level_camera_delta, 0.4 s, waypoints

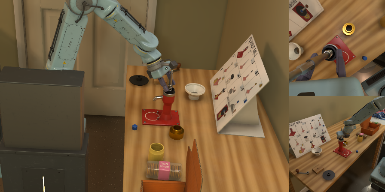R 155 905 1501, 49 82 -28, -49 -1 -87, 50. Camera 1064, 4 53 84, 100 -7 0

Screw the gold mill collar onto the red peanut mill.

R429474490
